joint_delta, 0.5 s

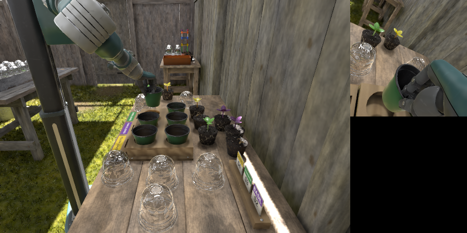R joints 44 75 -95 137 -4 -28 62, 331 -105 174, 16 18 -97, 70 68 24, 0, tips 16 38 126, 22 53 126, 4 52 124, -13 53 122, -27 49 110. Torso joints 853. Base. Camera 153 -1007 470, 31 85 -43, 94 -34 -1

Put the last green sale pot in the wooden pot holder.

R424486516462394523555500t500516494i499492497m500501500r501496498l500501500 B500500500
